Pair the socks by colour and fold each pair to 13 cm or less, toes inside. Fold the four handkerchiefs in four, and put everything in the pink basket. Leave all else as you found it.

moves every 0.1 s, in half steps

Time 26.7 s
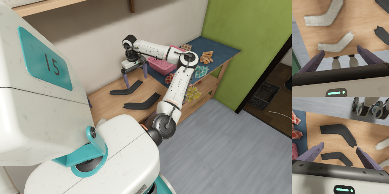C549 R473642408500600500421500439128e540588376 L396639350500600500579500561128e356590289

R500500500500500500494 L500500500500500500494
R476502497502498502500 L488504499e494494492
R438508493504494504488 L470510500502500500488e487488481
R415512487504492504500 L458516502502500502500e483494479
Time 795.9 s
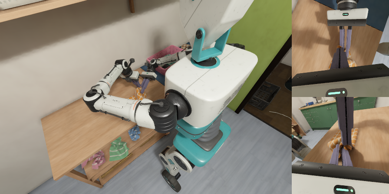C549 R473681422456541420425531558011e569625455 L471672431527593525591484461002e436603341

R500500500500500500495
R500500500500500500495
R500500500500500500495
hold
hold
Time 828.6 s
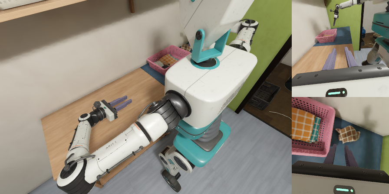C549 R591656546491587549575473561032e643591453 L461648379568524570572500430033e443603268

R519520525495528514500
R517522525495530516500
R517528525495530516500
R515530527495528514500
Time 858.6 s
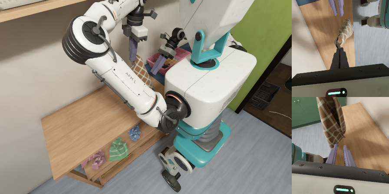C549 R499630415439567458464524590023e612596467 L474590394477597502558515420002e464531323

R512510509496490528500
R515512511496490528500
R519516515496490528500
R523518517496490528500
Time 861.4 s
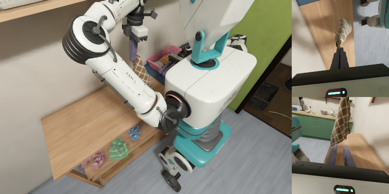C549 R513641426423524441439500579023e638611454 L475590394477597502558515420002e464531323

hold
hold
hold
hold
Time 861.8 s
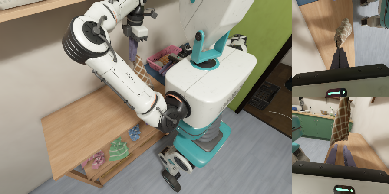C549 R513641426423524441439500579023e638611454 L475590394477597502558515420002e464531323

hold
hold
hold
hold
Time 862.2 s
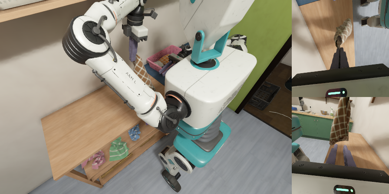C549 R513641426423524441439500579023e638611454 L475590394477597502558515420002e464531323

hold
hold
hold
hold
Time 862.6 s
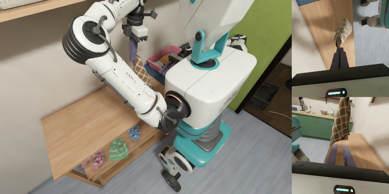C549 R513641426423524441439500579023e638611454 L475590394477597502558515420002e464531323

hold
hold
hold
hold
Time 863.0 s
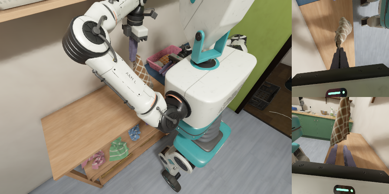C549 R513641426423524441439500579023e638611454 L475590394477597502558515420002e464531323

hold
hold
hold
hold
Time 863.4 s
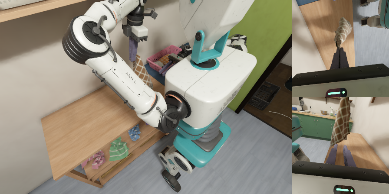C549 R513641426423524441439500579023e638611454 L475590394477597502558515420002e464531323

hold
hold
hold
hold
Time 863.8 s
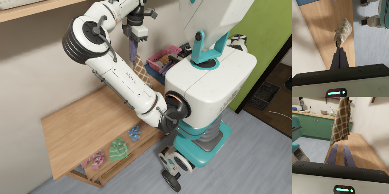C549 R513641426423524441439500579023e638611454 L475590394477597502558515420002e464531323

hold
hold
hold
hold
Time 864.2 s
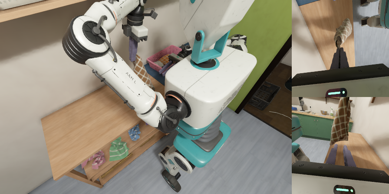C549 R513641426423524441439500579023e638611454 L475590394477597502558515420002e464531323

hold
hold
hold
hold
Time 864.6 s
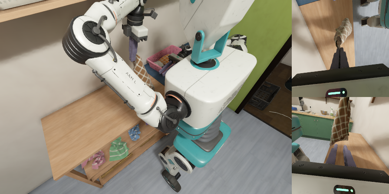C549 R513641426423524441439500579023e638611454 L475590394477597502558515420002e464531323

hold
hold
hold
hold
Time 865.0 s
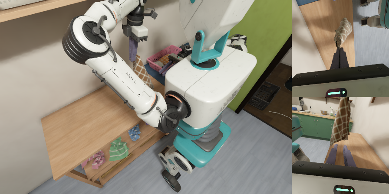C549 R513641426423524441439500579023e638611454 L475590394477597502558515420002e464531323

hold
hold
hold
hold
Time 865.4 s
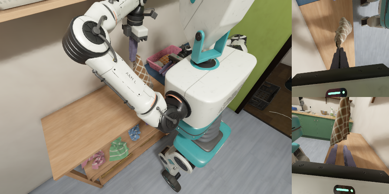C549 R513641426423524441439500579023e638611454 L475590394477597502558515420002e464531323

hold
R498500496502498498500 L498500500500512500500e500498494
R498498492 L498500500500526500500
R499498490502500498500 L500500500500530500500
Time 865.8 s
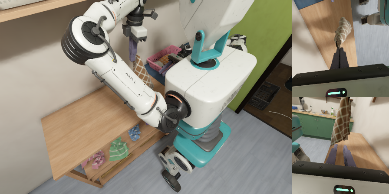C549 R513641425424525440438500579023e638611454 L474590394477597504550515415002e463531321

R498498492 L500500500500530500500
R496496492500500498500 L500500500500530500500
R497496488502498498500 L500500500500530500500
R497496486502498498500 L500500500500530500500e487508489
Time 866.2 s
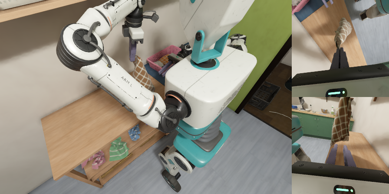C549 R512640423424527441438500579023e637611455 L474590394479597509530515406002e459533319

R497496488 L500500502500530500500
R497494488502500498500 L500498502500530500500
R495494486 L500500500500530500500
R495494486502500498500 L498500500500530500500
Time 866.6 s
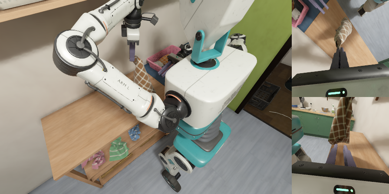C549 R511639420425528441438499579023e637610455 L474590394481597514507515401002e456536318

R497494484500498498500 L498500502500530500500e489510489
R497494486500498498500 L500500502500530500500
R495494486502500498500 L500500500500530500500
R495494484502500498500 L500500500500530500500
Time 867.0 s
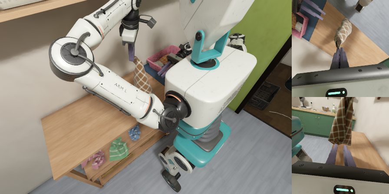C549 R510638417425530441438500578023e636610456 L474590395485597518484516402002e453538316

R495494484 L498500500500530500500
R495496486502500498500 L500500500500530500500
R497496486 L500500500500530500500e488512493
R497494486502498498500 L500500500500530500500
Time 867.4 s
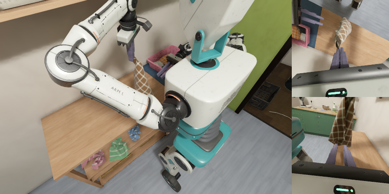C549 R509637413426532441438499578023e634610457 L474590395489597521462516409002e450542315

R495494486e490490507 L500500502500530500500
R495496486500500498500e490490507 L498500502500530500500
R497494486500500496500e492496506 L498500500500530500500
R497494486 L500500500500530500500
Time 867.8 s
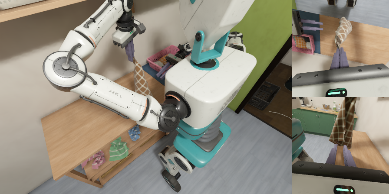C549 R508636410427534441437500578023e632609458 L474590395495597523442515420002e447545314

R497494486502498498500 L500500502500530500500
R497496486 L500502502500530500500e490510497
R497496490502500498500 L500500500500530500500
R497496490502500498500 L500498500500530500500
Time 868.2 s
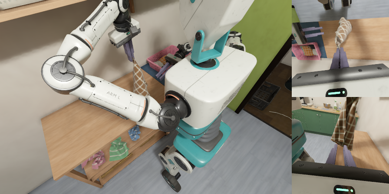C549 R508635407428536441436500577023e631608459 L474590395500597523425515435002e445547314

R497496490 L500500500500530500500
R496498492502500498500 L500500500500530500500
R498498494 L500500500500528500500
R500498496 L500500500500518500500
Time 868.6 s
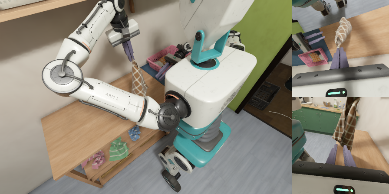C549 R507634405428537441436500577023e629607460 L474590395505597523413515454002e443551315

hold
R500500500
hold
hold
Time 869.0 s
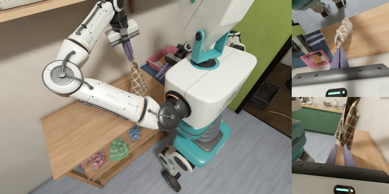C549 R507634405428537441436500577023e629607460 L474590395506597523411515456002e442551315

hold
hold
hold
hold
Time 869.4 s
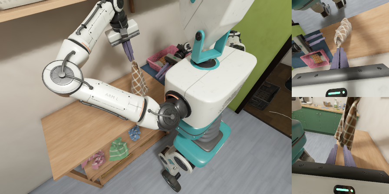C549 R507634405428537441436500577023e629607460 L474590395506597523411515456002e442551315

hold
hold
hold
hold
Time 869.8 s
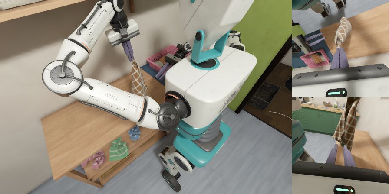C549 R507634405428537441436500577023e629607460 L474590395506597523411515456002e442551315

hold
hold
hold
hold
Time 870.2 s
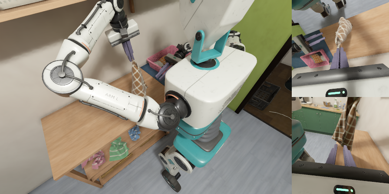C549 R507634405428537441436500577023e629607460 L474590395506597523411515456002e442551315

hold
hold
hold
hold
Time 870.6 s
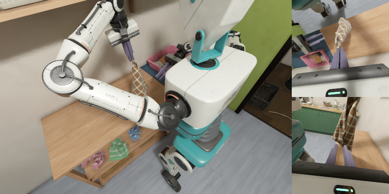C549 R507634405428537441436500577023e629607460 L474590395506597523411515456002e442551315

hold
hold
hold
hold
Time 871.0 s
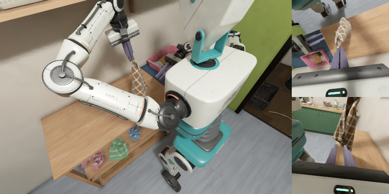C549 R507634405428537441436500577023e629607460 L474590395506597523411515456002e442551315

hold
hold
hold
hold
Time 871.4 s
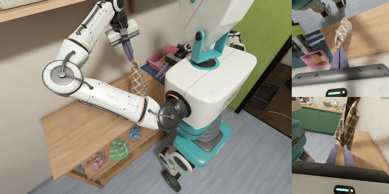C549 R507634405428537441436500577023e629607460 L474590395506597523411515456002e442551315

hold
hold
hold
R481506483498500502500
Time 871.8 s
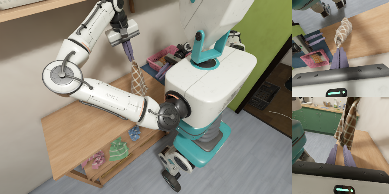C549 R507634405428537441437500577023e629607460 L474590395506597523411515456002e442551315

R464510464496500504500
R458512460496500504500
R462512464498500504500
R468510470498500506500
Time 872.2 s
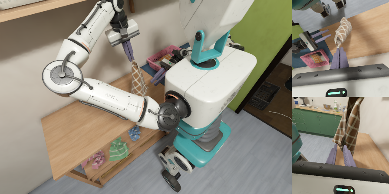C549 R498637396427533440436500577023e618611463 L474590395506597523411515456002e442551315

R471510474496500506500
R475510477
R477508481
R479508483
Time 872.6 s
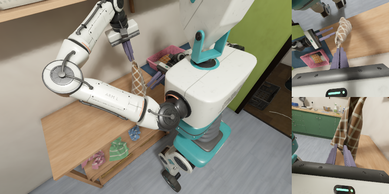C549 R492639392427531439436500577023e611614464 L474590395506597523411515456002e442551315

R481508483
R483508485e470492506
R485506489 Le502496496
R488504491
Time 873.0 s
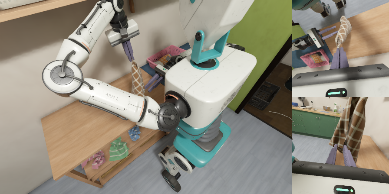C549 R488640389427531439436500577023e604613465 L474590395506597523411515456002e443551315

R490504493
hold
hold
hold
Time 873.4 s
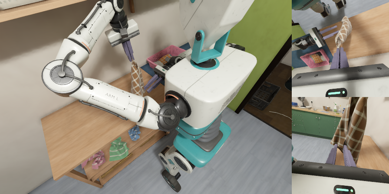C549 R487641388427531439436500577023e602613465 L474590395506597523411515456002e443550315

hold
hold
hold
hold
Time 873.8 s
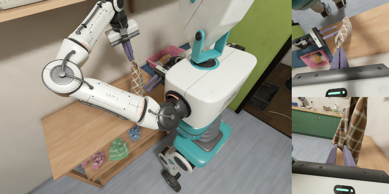C549 R488641388427531439436500577023e602613465 L474590395506597523411515456002e443550315

hold
hold
hold
hold
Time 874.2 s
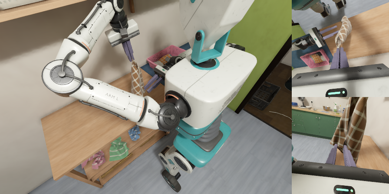C549 R488641388427531439436500577023e602613465 L474590395506597523411515456002e443550315

hold
hold
hold
hold
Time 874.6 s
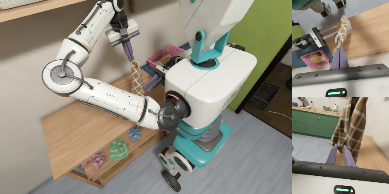C549 R488641388427531439436500577023e602613465 L474590395506597523411515456002e443550315

R500500498
R504500502
R515494513
R527488521
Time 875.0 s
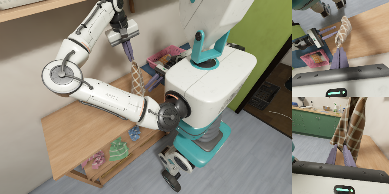C549 R490640390427531439436500577023e605613465 L474590395506597523411515456002e443550315

R529486524
R525490521
R519492517 L498500500500492500500
R517496515 L500500500500484500500
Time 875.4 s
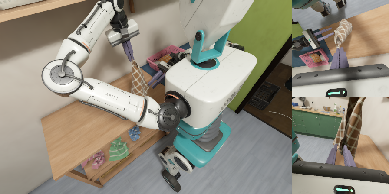C549 R495638394427531439436500577023e613613464 L474590395505597523413516452002e443550315

R515496517498502502500 L500500500500482500500
R513498517 L500500500500484500500
R511496519 L500500500500484500500
R511498519 L500500500500482500500
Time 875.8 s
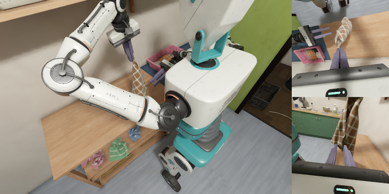C549 R498637398426530440437500578023e619614462 L474590395502597523420515442002e444549314

R509498517500502500500 L500500500500482500500
R507498516500502502500 L500500500500482500500e508488496
R505498516498502502500 L500500500500482500500
R503498516 L500498500500482500500
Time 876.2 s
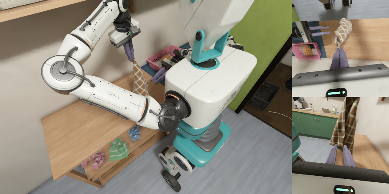C549 R500637402425529441438500578023e623614461 L474590395499597524429516431002e445547314

R501498514 L500500500500484500500
R499500514500502502500 L500500500500484500500
R497500512 L500500500500482500500
R495500512 L500500500500484500500
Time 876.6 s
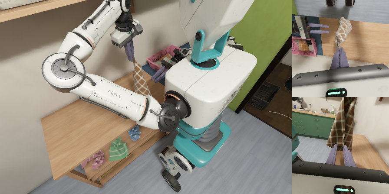C549 R499636405424528441439500579023e624615460 L474590395496597523439516423002e446546314

L500500500500490500500
hold
hold
hold
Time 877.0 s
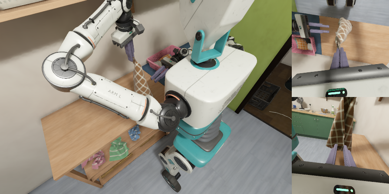C549 R499636405424528441439500579023e624615460 L474590395495597523441516421002e446545314

hold
hold
hold
hold
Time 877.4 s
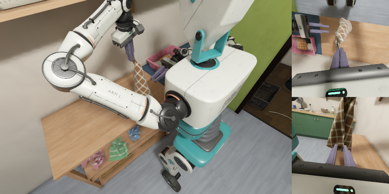C549 R499636405424528441439500579023e624615460 L474590395495597523441516421002e446545314

hold
hold
hold
hold
